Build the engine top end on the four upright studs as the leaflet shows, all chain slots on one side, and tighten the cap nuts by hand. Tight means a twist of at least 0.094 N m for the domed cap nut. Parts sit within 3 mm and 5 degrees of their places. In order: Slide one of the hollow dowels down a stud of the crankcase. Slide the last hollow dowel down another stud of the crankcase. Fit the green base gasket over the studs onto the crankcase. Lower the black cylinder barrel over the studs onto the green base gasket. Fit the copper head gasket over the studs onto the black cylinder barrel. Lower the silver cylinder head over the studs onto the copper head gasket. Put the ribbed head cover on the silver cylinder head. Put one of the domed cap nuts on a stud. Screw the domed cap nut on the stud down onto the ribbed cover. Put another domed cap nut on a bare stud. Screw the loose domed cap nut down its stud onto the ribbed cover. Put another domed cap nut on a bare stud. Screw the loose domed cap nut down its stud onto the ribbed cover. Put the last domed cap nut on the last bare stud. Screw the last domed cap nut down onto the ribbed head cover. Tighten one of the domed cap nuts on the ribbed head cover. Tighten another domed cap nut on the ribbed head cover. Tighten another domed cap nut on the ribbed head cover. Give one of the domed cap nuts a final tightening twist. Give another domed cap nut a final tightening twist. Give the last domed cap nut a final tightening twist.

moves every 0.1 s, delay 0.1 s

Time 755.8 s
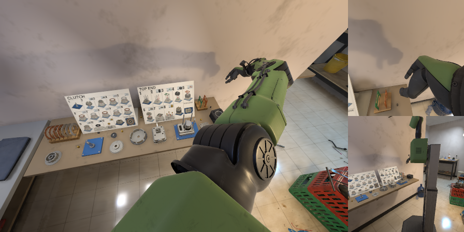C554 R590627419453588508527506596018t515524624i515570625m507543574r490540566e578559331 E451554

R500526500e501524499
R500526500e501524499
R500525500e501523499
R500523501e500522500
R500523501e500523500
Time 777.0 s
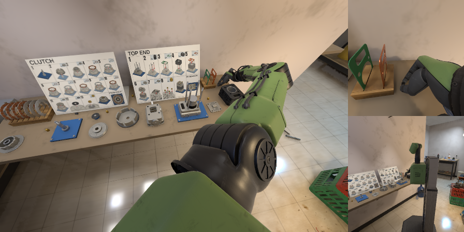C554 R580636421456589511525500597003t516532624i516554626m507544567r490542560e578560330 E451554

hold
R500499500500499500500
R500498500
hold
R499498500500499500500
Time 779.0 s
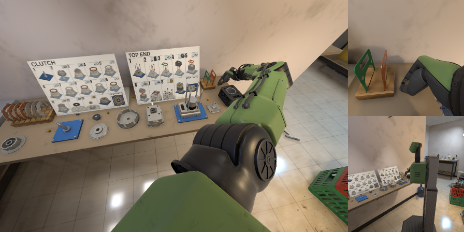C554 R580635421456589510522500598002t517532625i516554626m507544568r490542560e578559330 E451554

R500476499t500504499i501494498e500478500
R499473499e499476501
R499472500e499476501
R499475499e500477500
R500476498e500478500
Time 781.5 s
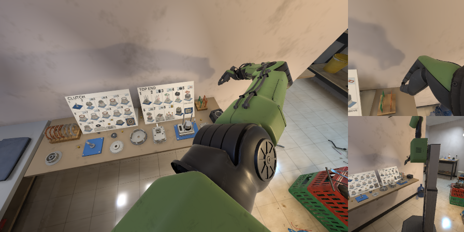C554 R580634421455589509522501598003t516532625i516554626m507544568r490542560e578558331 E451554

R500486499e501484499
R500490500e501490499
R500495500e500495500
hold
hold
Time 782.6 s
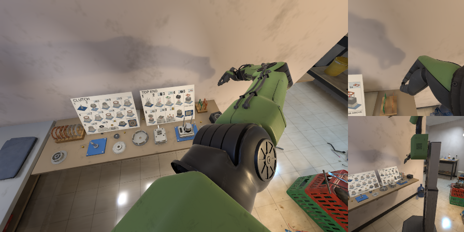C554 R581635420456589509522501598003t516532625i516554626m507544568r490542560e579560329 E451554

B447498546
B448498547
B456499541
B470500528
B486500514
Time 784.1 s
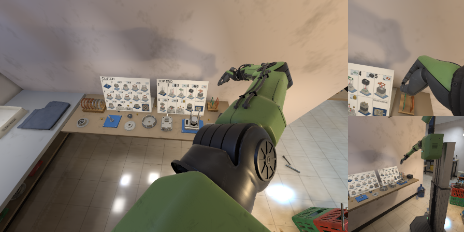C554 R580635421456589509522501598003t516532625i516554626m507544568r490542560e578560330 E451554

hold
hold
R485511487498489499500
R468523474496478497500
R461525467496473497500
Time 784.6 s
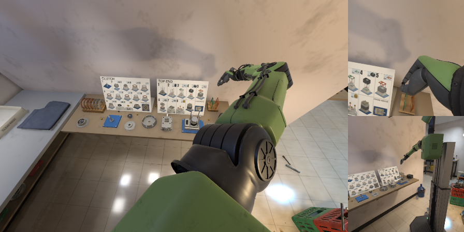C554 R576638417456590503512502599003t516532625i516554626m507544568r490542560e578560330 E451554

R461522464497471498500
R462519461498470500500t501506498
R463516460499470501500
R467512462500472502500
R471509466501475503500i501494498m500500499
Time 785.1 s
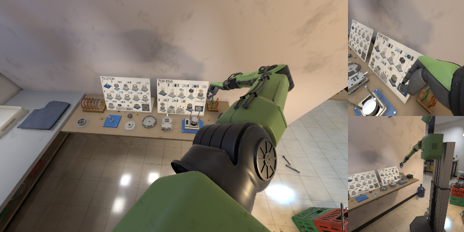C554 R556649397463590478459506591002t516532624i516554626m507544568r490542560e579561329 E451554

R477506472501481504500t500507498i501493498
R483503479501486503500t500506498i501494498m500500498r500500499
R489501485501490502500t500505499m500500499
R493501489501493502500i501495498
R495500493500496501500m500500501r500500501
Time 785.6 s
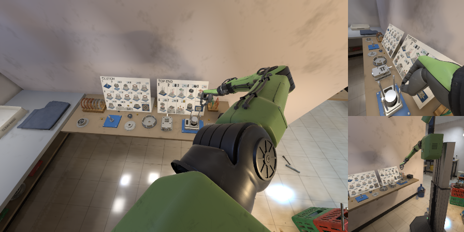C554 R547652384467589470435501576002t516532624i516554626m507544567r490542559e580562328 E451554

R497500497500498501500
R499499499500499500500
hold
hold
hold
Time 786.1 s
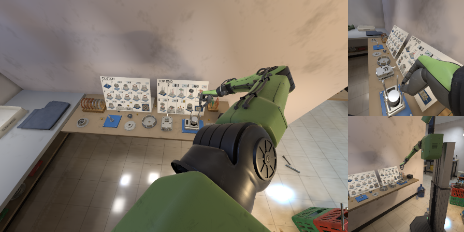C554 R546652383467589469432500574002t516532624i516554626m507544567r490542560e580562328 E451554

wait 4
R501504501502503502500
R501508501503506503500
R501509501503506502500
R501508500502505501500
R500507500501505501500
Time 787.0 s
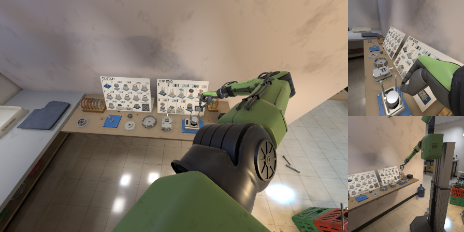C554 R546655384462589475438496578002t516532624i516554626m507544567r490542560e582566325 E451554

R499506500500504501500
R499503500500503500500
R500502500
hold
hold
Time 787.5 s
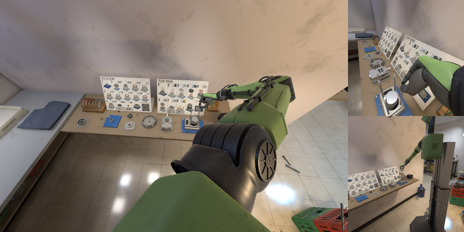C554 R546657384460589477442495581002t516532624i516554626m507544567r490542560e583568324 E451554

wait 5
R500502500
R500506499e500506500
R500509500e500509500
R500508500e500508500
hold
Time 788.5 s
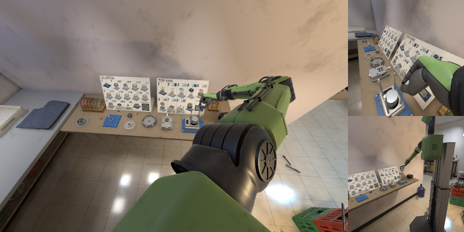C554 R546657384460589477442495581002t516532624i516554626m507544567r490542560e583568324 E451554

hold
hold
hold
hold
R499503500
R499507500e500507500
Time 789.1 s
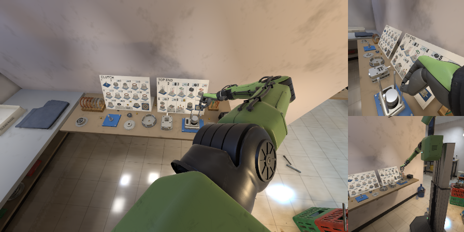C554 R546657384460589477442495581002t516532624i516554626m507544567r490542560e583568324 E451554

R500509500e500509500
hold
hold
hold
hold
Rt500503499i500497499
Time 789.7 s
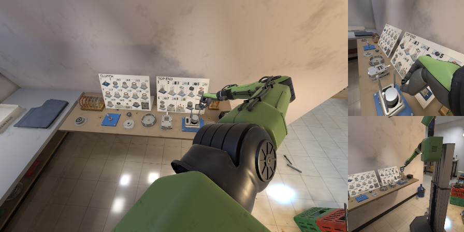C554 R546657384460589477442495581003t516532624i516554626m507544567r490542560e583568324 E451554

Rt500501500i500499500
Rt500499500i500501500
Rt500497500i500502500
Rt501496500i500503500
Rt500495500i499505500
Ri499509500m500499503r500499503
Rt499500500m500498504r500499504
Rm500499504r500499504
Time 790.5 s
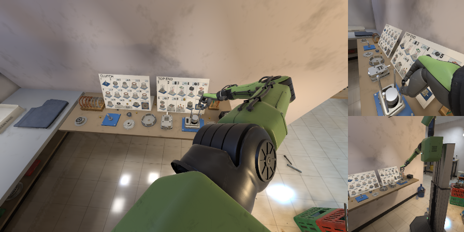C554 R546657384460589477442495581012t516527624i515563626m507543570r490541563e583568324 E451554

Rr500499503
Rm499500502
Rm499500502
Rm500501502
Rm500501501
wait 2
R499496500e500496500
R499493500e500493500
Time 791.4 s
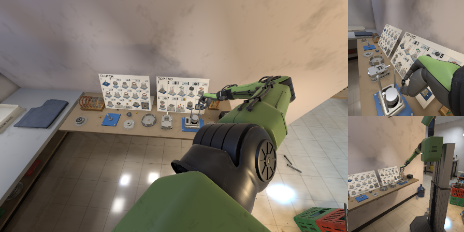C554 R546657384460589477442495581011t515528624i515565626m506544574r490540566e583567324 E451554

R500493499e500493500
hold
hold
hold
hold
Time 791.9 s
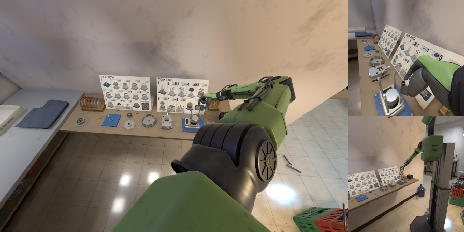C554 R546657384460589477442495581011t515528624i515565626m506544574r490540566e583568324 E451554

hold
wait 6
R499502500
R499503500
R500502500
hold
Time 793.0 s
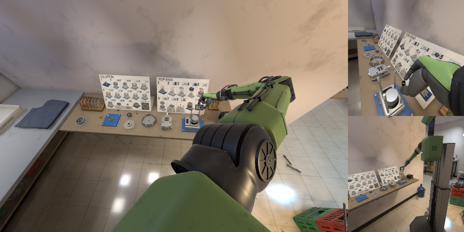C554 R546657384460589477442495581011t515528624i515565626m506544574r490540566e583568324 E451554

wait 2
Rt500505500i500494500
hold
Rt500505500i501494500
Rt500501500i501494500
Ri501494500
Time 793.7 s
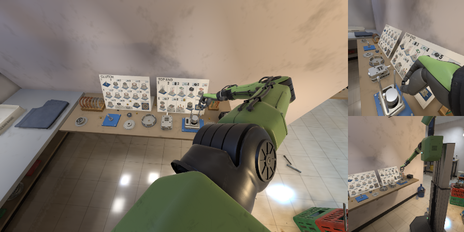C554 R546657384460589477442495581004t515532625i516558626m506544574r490540566e583568324 E451554

Ri501494500
Rt500504499i500497499
Rt500507498i500495497m500500498r500501498
Ri500496498m500500497r500500497
Rm500500497r500500497
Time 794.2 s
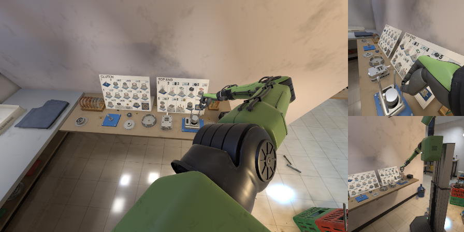C554 R546657384460589477442495581002t515533624i516555626m506544572r490541564e583568324 E451554

Rt501505499m500500497r500500497
Rm500500497r500501498
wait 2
Ri501495498m500500499r500500499
hold
R499500500m500500499
Rt501506498
Rm500500499
hold
Rm500500499r500501499
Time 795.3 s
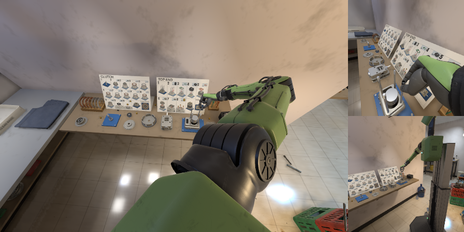C554 R546657384460589477442495581002t515533624i516555625m506544567r490542559e583568324 E451554

R499499500i501495498
R499497500m500500499
Rt501507498
Rt501508498i501494498m500500499r500500499
Rm500500499
Rr500500499
Rm500500499
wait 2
R499498500
hold
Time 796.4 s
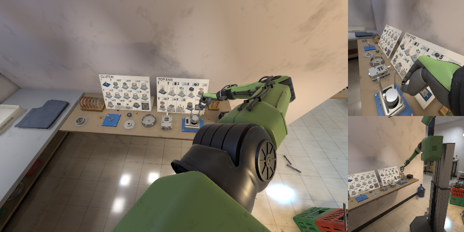C554 R546657384460589477442495581002t514532624i517554625m506544565r490542558e583568324 E451554

hold
hold
R500502501500501500500
R500503501500502500500
R499503500500502500500
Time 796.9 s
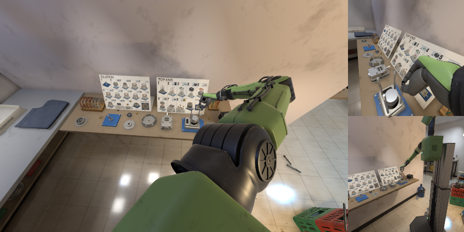C554 R546657384460589477443495582002t515532624i517554625m506544565r490542558e583568324 E451554

R499502500501502500500
R499503500501502500500t502509498i500496499m500500499r500501499
R499503500500502500500
R499503500500502500500
R499503500
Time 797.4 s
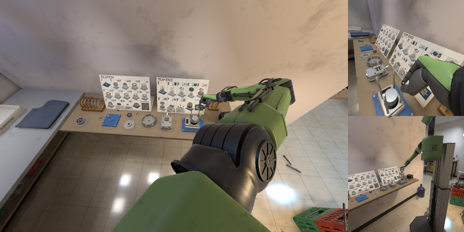C554 R546659384459589479446495584002t515533624i516554625m506544564r490543557e584569323 E451554

R499502500500501500500
hold
hold
R499501500
R499506500e500506501
R498514501e500514501
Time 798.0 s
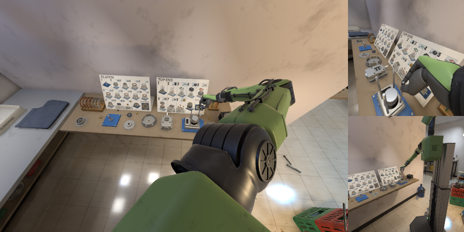C554 R546659384459589480447495585002t515533624i516554625m506544564r490543557e584570322 E451554

R499521501e500521501
R499526501e500524499
R499529501e501525498
R499527501e501524498
R499525501e500523499
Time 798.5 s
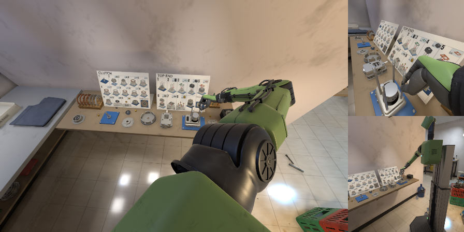C554 R546660384459589481447494585002t515533624i516554625m506544564r490543557e584571322 E451554

R499525501e500522500
R499524501e500522500
R499524501e500522500
R499524502499499500500e500522500
R499523501e500522501
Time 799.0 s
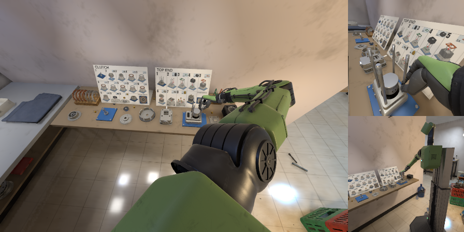C554 R546660384459589481447494585002t515533624i516554626m506544564r490543557e584571322 E451554

R499519501e499520502
R499512501e499513502
R499504501
Rt499508498i501494498
hold
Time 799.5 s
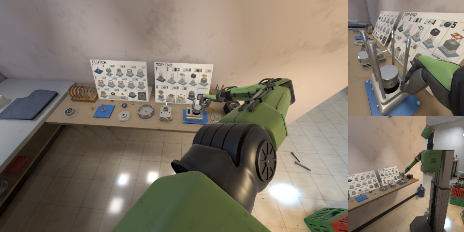C554 R546659384459589479447495584002t516533624i516554625m506544564r490543557e584569323 E451554

hold
Rt500507498i501495498
Rt500503499i500498499
Rt500499500i500501500
Rt500498500i500502500
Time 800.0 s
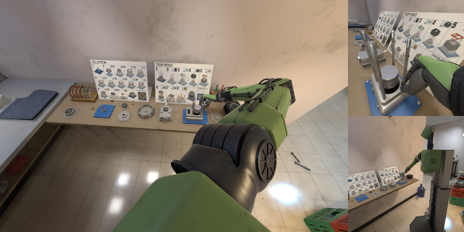C554 R546659384460589479447495584002t515532624i516554625m506544564r490543557e584569323 E451554

Rt500497500i499503500
Rt500496500i499505500
Rt501491500i499512500m500499503r500499503
Rt500491500m500499505r500498506
Rt500493500m500500504r500498507
